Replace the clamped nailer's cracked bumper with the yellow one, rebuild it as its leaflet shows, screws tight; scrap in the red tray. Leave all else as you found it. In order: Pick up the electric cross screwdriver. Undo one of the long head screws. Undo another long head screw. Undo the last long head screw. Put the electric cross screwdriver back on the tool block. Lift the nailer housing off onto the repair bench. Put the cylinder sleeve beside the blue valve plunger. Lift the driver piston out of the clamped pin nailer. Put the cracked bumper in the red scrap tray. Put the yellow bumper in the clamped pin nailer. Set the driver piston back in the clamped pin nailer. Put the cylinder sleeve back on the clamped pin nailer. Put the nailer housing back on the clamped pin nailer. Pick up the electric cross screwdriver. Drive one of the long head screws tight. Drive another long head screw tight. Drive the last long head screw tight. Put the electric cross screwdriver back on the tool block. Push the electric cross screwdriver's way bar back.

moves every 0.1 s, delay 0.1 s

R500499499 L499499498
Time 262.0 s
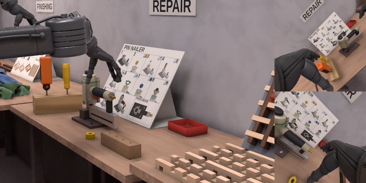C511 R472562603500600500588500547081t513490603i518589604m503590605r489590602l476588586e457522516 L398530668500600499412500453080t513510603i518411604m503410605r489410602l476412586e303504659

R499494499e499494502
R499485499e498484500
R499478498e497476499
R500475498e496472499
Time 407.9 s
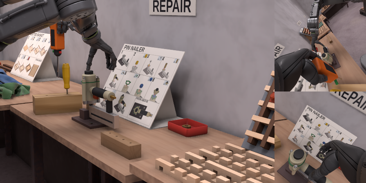C511 R468555640483596520581502558072t513497605i517581606m504581605r489582602l477582589e457500542 L425526678500600500425500567035t510487604i518439606m504438605r489437602l476445592e343500722

R510471491521501514500 L524485483501473499500e516472484
R509471492521501514500 L524486484501473499500e517471482
R509471492521502513500 L524486484501474499500e518472480
R509472493520502513500 L525486484500474498500e519472477
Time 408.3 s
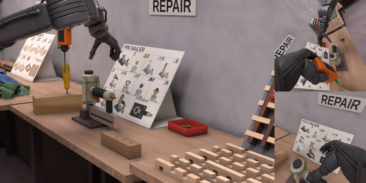C511 R470545638470585542582501557072t513497605i517581606m504581605r489582602l477582589e455506530 L433521673499600500409499542035t513487604i517439606m503439605r489439602l476445592e348492718

R509473493518502512500 L525487484500474499500e521472475
R508474493517501512500 L525488484500474499500t505454479i500526491e522472472
R507475493516501510500 L525488483501474499500
R506477494515501509500 L525488483501474499500
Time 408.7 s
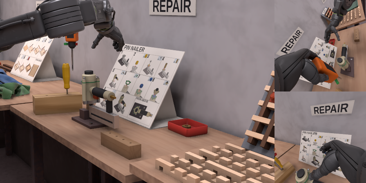C511 R473536636460570559583500556072t513497605i517581606m504581605r489582602l477582589e453511524 L441517668499600500401500514035t513487604i517439606m503439605r489439602l476445592e354483710

R506478495513501508500 L526488483501474499500
R505480495511501508500 L526489483501474499500
R505482496509501506500 L526490483500476499500
R504484497508501505500 L525492484501477499500
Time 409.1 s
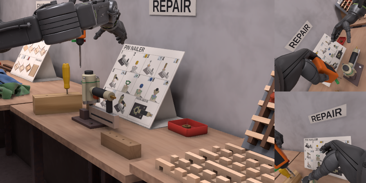C511 R475528635455556570584500555072t513497605i517581606m504581605r489582602l477582589e452514520 L450514662499600500401499486035t513487604i517439606m503439605r489439602l476445592e362475699

R502486498506500504500 L524493484501480499500
R501489499504500503500 L523494485501482499500e526493464
L521496486500484499500t503454479e524496466
R499496500 L519498487500486499500e522498469
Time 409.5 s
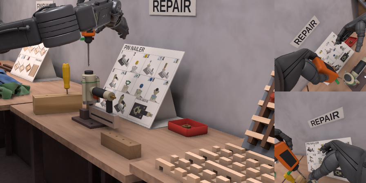C511 R477524634452548574584500554072t513497605i517581606m504581605r489582602l477582589e451515519 L459512656499600501407500463035t514487604i517439606m503439605r489439602l476445592e371471687

L516501489500488499500
L513503491500490499500
L509505494500493499500
L505506496500495499500
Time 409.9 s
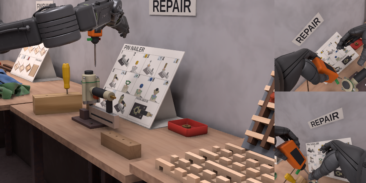C511 R477523634452547574584500554072t513497605i517581606m504581605r489582602l477582589e451515519 L465512652500600501414500449035t513487604i517439606m503439605r489439602l476445592e377471678

L501504499
hold
hold
hold
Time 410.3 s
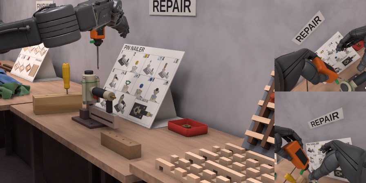C511 R477523634452547574584500554072t513497605i517581606m504581605r489582602l477582589e451515519 L467514651500600501416501446035t513487604i517439606m503439605r489439602l476445592e379472676

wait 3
R497499501 L497499501
hold
L497498501t502454479i500525491m500517493
hold
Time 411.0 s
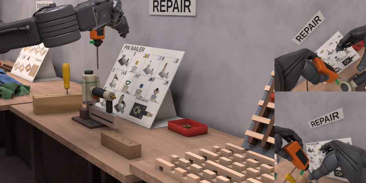C511 R477523634452547574584500554072t513497605i517581606m504581605r489582602l477582589e451515519 L466515652500600501416501446035t513487604i517439606m503439605r489439602l476445592e379472676

hold
hold
hold
hold
hold
